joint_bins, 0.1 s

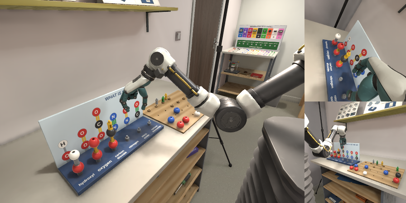R joints 41 -8 91 7 -96 -19, 597 -132 192, 1 0 -100, 90 43 1, 48, tips 15 15 124, 23 78 125, 6 78 125, -10 40 66, -21 39 59. Torso joints 402. Base. Camera 338 391 520, 29 -84 -46, -95 -32 -2

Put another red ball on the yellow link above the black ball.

118 136 141 131 127 134 126 128 128 128 128 128 128 128 128 128 128 128 128 128 128 128 128 128 128 128
